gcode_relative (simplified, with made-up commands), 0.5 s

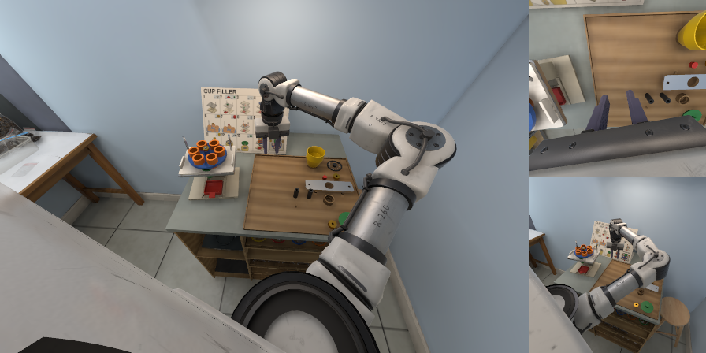R 719 223 980, 0 0 -100, 53 -85 0, 31. Base. Camera 242 33 1400, 61 28 -74, 41 -91 0

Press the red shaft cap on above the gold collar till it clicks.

G91 G1 X47.9 Y-96.5 Z-41.0 A-0.1 B0.0 C-1.8 S31.1
